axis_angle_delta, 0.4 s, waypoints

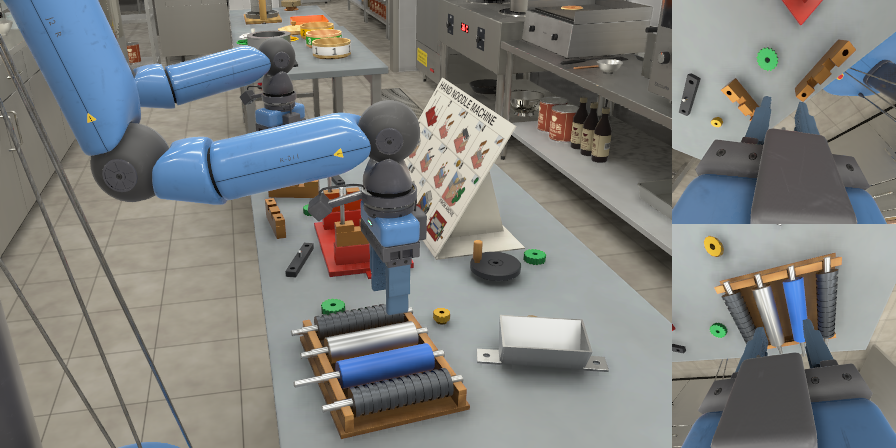R 452 -388 131, 0 0 -100, -13 -99 0, 52. L 500 204 115, 0 0 -100, -94 -35 0, 36. Base. Camera 103 -1089 600, 33 84 -42, 92 -38 -4

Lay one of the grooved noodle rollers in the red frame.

right position: -2.6 -8.1 -3.5; rotation: -0.48 0.28 0.83 1.3
left position: 0.0 0.0 0.0
base: 0.0 0.0 0.0
